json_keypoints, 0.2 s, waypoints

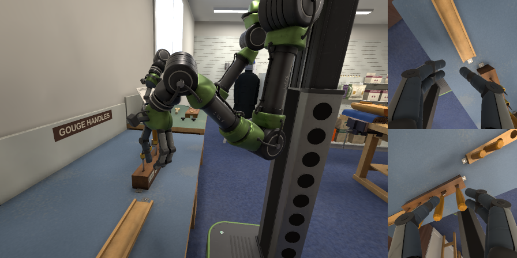R 555 -93 1038, -2 -2 -100, -37 -93 2, 48, tips 0 -33 145, 12 32 147, -12 32 146. L 411 369 968, 5 7 -100, 83 -56 0, 27, tips 0 23 146, 12 -21 147, -12 -21 147. Base. Camera 272 802 1185, 8 -96 -28, -99 -10 4
{"right": {"points": [557.0, -90.7, 1158.4, 567.5, -61.0, 1037.7, 542.1, -124.2, 1039.2], "thumb": [0.0, -33.2, 145.4], "index": [11.5, 32.1, 146.5], "middle": [-11.5, 32.0, 146.3]}, "left": {"points": [405.3, 359.8, 1087.2, 430.9, 355.7, 967.7, 392.1, 381.8, 967.7], "thumb": [0.0, 22.6, 145.6], "index": [11.5, -21.1, 146.6], "middle": [-11.5, -21.4, 146.8]}, "base": [0.0, 0.0, 0.000]}

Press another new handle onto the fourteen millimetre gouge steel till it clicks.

{"right": {"points": [572.5, -150.0, 1130.7, 583.7, -120.5, 1009.8, 557.3, -185.0, 1011.7], "thumb": [0.0, -33.4, 145.5], "index": [11.5, 32.3, 146.4], "middle": [-11.5, 32.9, 146.1]}, "left": {"points": [404.9, 359.1, 1087.6, 430.6, 355.0, 968.1, 391.6, 381.3, 968.1], "thumb": [0.0, 22.7, 145.6], "index": [11.5, -21.7, 146.6], "middle": [-11.5, -21.8, 146.7]}, "base": [-0.3, -0.1, 0.001]}
